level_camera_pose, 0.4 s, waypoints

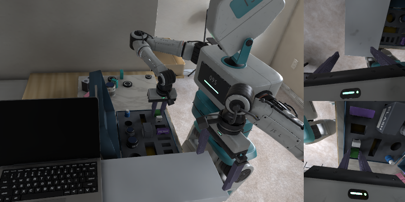R 108 816 977, -5 97 26, -98 0 -20, 31. L 245 602 485, 0 100 0, -41 0 91, 128. Base. Camera 1749, 6 61 79, 100 -10 0
R527704494495597526402500480031 L561651371500600500459500591128 B500500500

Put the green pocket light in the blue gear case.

R527704494495597525402500480041
